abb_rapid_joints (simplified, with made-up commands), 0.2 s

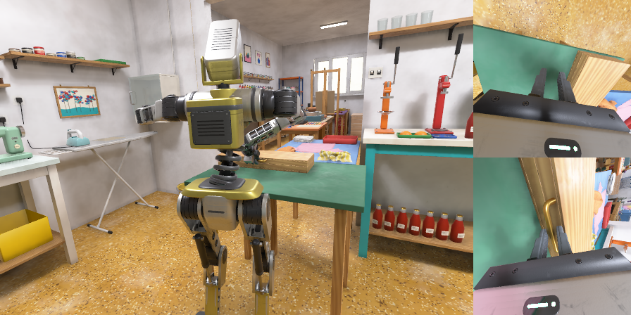R joints 80 10 -119 106 -154 93 36, 459 -39 58, 77 -18 -62, 60 -14 79, 19. L joints 77 61 -79 119 76 -85 -46, 422 229 157, 20 -5 -98, 95 -23 21, 23. Torso joints 425. Base. Camera -855 -281 399, 94 26 -23, 25 -97 -5
T_ROB_R: MoveAbsJ [80.1,9.8,-118.9,106.1,-154.4,92.9,36.1], v10, fine, tool0;
T_ROB_R: g_MoveTo 18.8;
T_ROB_L: MoveAbsJ [77.5,60.6,-78.9,119.2,76.5,-84.6,-45.6], v10, fine, tool0;
T_ROB_L: g_MoveTo 23.1;
Set_torso [424.8];
Set_base [0.0,0.0,0.0];

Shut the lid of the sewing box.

T_ROB_R: MoveAbsJ [80.3,9.7,-118.4,107.3,-153.8,94.4,36.6], v40, fine, tool0;
T_ROB_R: g_MoveTo 24.8;
